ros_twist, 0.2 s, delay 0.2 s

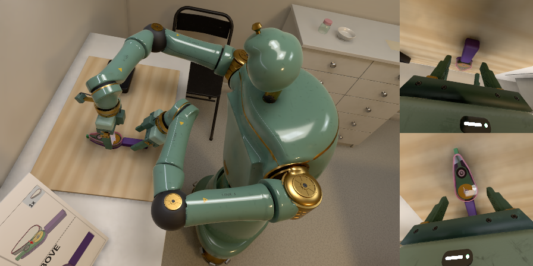R 567 -98 59, 0 0 -100, -26 -97 0, 90. L 488 -79 51, 65 -17 -74, 25 97 0, 68. Base. Camera 499 438 791, -24 -56 -79, -97 20 16

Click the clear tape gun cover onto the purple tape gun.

right_twist: {linear: {x: -0.011, y: -0.012, z: 0.064}, angular: {x: 0.00, y: 0.00, z: 0.00}}
right_gripper: {position: 0.097}
left_twist: {linear: {x: -0.046, y: 0.054, z: 0.062}, angular: {x: 0.02, y: 0.03, z: -0.01}}
left_gripper: {position: 0.081}
cmd_vel: {linear: {x: 0.000, y: 0.000}, angular: {z: 0.00}}
